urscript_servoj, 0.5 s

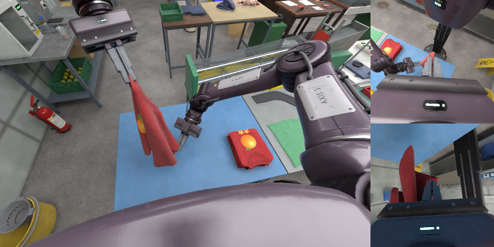R joints 92 27 -132 85 -29 60 27, 381 -44 202, -62 57 -54, -69 -72 3, 2. L joints 146 10 -141 84 -40 101 17, 416 52 561, -63 -23 -74, -36 93 1, 3. Torso joints 873. Base. Camera 126 -16 771, 54 -12 -83, -22 -98 0
servoj([1.6128, 0.4720, -2.3069, 1.4890, -0.4979, 1.0473, 0.4633]) # right
rq_move(250) # right
servoj([2.5537, 0.1710, -2.4662, 1.4679, -0.6922, 1.7587, 0.3002]) # left
rq_move(248) # left
set_torso([0.873])
set_base([0.000, 0.000, 0.0000])

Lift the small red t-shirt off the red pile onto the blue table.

servoj([1.6536, 0.6732, -2.2450, 1.6423, -0.6472, 0.9310, 0.4445]) # right
rq_move(254) # right
servoj([2.5551, 0.3260, -2.3945, 1.5702, -0.8275, 1.6447, 0.3648]) # left
rq_move(255) # left
set_torso([0.870])
set_base([0.000, 0.000, 0.0003])
